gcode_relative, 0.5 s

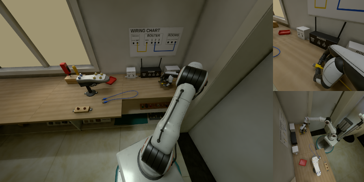R 541 -418 812, 3 48 -88, 100 -9 -2, 0, tips 25 51 154, 26 81 155, 9 63 89, -14 61 79, -31 59 72. Base. Camera 15 119 1424, 64 -30 -71, -42 -91 0

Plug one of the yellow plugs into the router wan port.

G91 G1 X17.8 Y32.9 Z12.6 A4.7 B19.8 C-18.0 S0.0
